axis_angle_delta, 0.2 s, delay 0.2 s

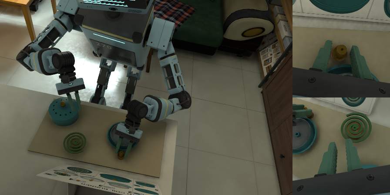R 566 12 173, 53 48 -70, 68 -74 0, 17. L 636 253 49, 71 -5 -70, -6 -100 1, 34. Base. Camera 1112 364 1067, -63 -7 -78, -28 95 14

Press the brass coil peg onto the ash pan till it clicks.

right position: 0.0 0.0 0.0
left position: 0.2 0.1 -0.4; rotation: -0.03 -1.00 -0.01 0.2; gripper: 0.0
base: 0.0 0.0 0.0
